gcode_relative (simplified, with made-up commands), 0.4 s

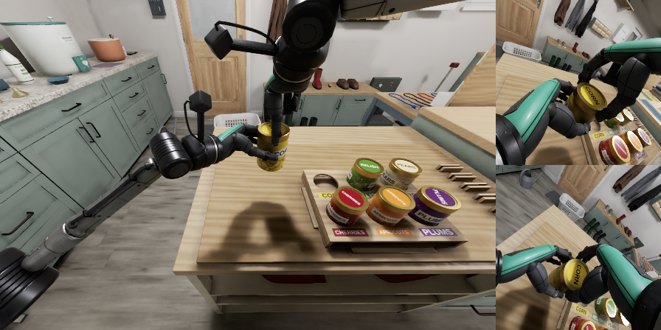R 509 -57 248, -2 -4 -100, 100 1 -2, 66, tips 16 7 124, 24 87 125, 6 88 125, -11 42 56, -22 41 51. L 506 -54 203, 1 -93 -38, -100 -1 -1, 65, tips 15 -11 124, 21 -91 125, 4 -91 125, -12 -89 122, -28 -87 110. Base. Head 0 30. Camera 179 0 435, 75 0 -66, 0 -100 0

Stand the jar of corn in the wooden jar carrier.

T1 G91 G1 X0.4 Y0.7 Z-1.1 A0.1 B-1.7 C-41.3 S50.8
T1 M100 (thumb) -1.3 0.0 0.0
T1 M100 (middle) 1.2 0.2 0.0
T2 G91 G1 X0.0 Y0.0 Z0.0 A0.0 B0.0 C0.0 S50.5
